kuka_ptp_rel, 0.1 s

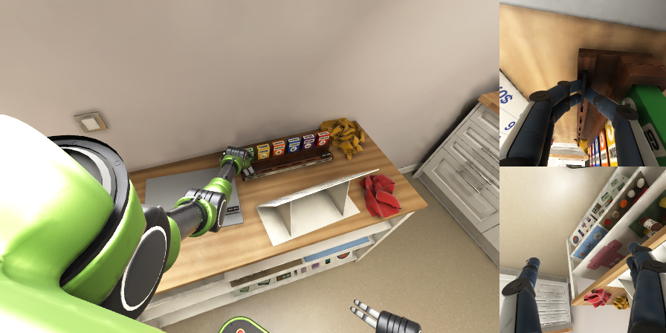R joints -3 -26 119 -32 -80 -77, 367 -240 122, 32 17 -93, -1 98 18, 126, tips 0 -75 146, 12 74 147, -12 74 147. L joints 20 30 41 -4 -27 -143, 684 400 53, 26 -25 -93, 69 72 -1, 0, tips 0 10 145, 12 -8 146, -12 -7 147. Torso joints 837. Base. Head 32 52. Camera 97 40 975, 52 33 -79, 53 -85 0

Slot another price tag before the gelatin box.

L: GRIP(3.9)
L: SET_thumb({thumb_x 0.0, thumb_y 1.4, thumb_z 0.1})
L: SET_index({index_x 0.0, index_y -1.5, index_z 0.1})
L: SET_middle({middle_x 0.0, middle_y -1.4, middle_z 0.2})
